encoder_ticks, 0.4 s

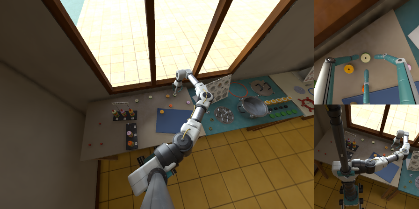R joints 72 71 -82 54 -90 79 -22, 517 -633 68, 0 0 -100, -100 -9 0, 56, tips 0 -34 200, 30 18 200, -30 17 200. Torso joints 447. Base. Camera 34 -49 1094, 40 -26 -88, -55 -83 0
2867,2855,1116,2666,1026,2944,1793,56,0,-34,200,30,18,200,-30,17,200,447,0,0,2048

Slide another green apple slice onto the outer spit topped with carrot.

2844,2852,1114,2664,1034,2919,1793,56,0,-34,200,29,18,200,-30,17,200,447,0,0,2048
